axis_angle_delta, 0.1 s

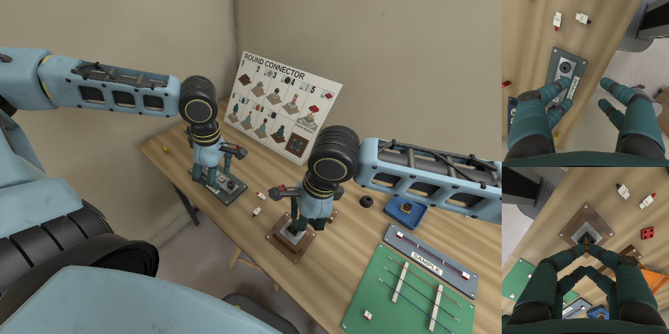R 357 16 924, -1 0 -100, 87 50 -1, 0, tips 19 -6 131, 19 10 131, -19 6 130, -19 -5 130. L 356 262 947, 0 0 -100, -99 -11 0, 40, tips 18 28 131, 19 -28 131, -19 -28 131, -19 28 131. Base. Camera 122 37 1356, 57 29 -77, 45 -89 0

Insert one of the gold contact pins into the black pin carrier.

right position: 0.0 0.0 -0.2; gripper: 0.0; thumb: 0.0 1.0 -0.5; index: 0.0 -1.4 -0.7; middle: 0.0 -1.0 -0.5; ring: 0.0 1.0 -0.5
left position: 0.0 0.0 0.0; gripper: 3.9; thumb: 0.0 0.0 0.0; index: 0.0 0.0 0.0; ring: 0.0 0.0 0.0
base: 0.0 0.0 0.0
